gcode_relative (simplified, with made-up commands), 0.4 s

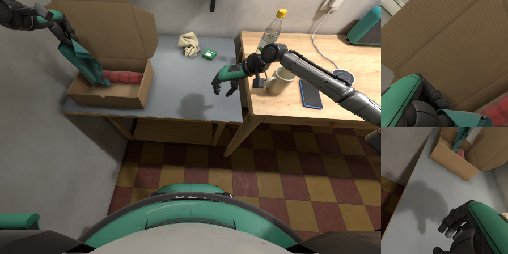R 523 -131 80, 1 1 -100, 34 94 1, 24, tips 15 27 124, 21 67 125, 4 66 125, -13 67 122, -28 69 110. L 635 418 216, 18 -1 -98, -98 6 -18, 0, tips 14 -37 125, 20 -50 125, 4 -47 126, -13 -47 122, -27 -49 109. Base. Head 0 55. Camera 129 0 543, 46 0 -89, 0 -100 0

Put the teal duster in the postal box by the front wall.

T1 G91 G1 X0.0 Y0.0 Z0.0 A0.0 B0.0 C0.0 S24.6
T2 G91 G1 X-11.0 Y0.7 Z-11.6 A-0.2 B0.8 C-0.4 S0.0
